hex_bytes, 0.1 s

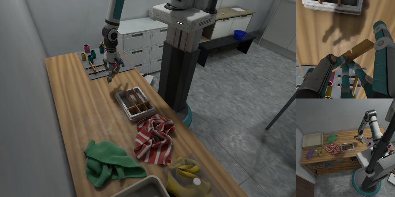R -197 644 938, -3 100 2, -94 -3 33, 1, tips 0 -8 145, 95 -31 143, 6 7 146, -6 7 147, -90 -29 145. Base. Camera 769, 3 68 73, 100 -5 0

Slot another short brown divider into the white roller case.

88F68F8007EC7F0977EEC800800800800800800800800800800800800800800800800800800
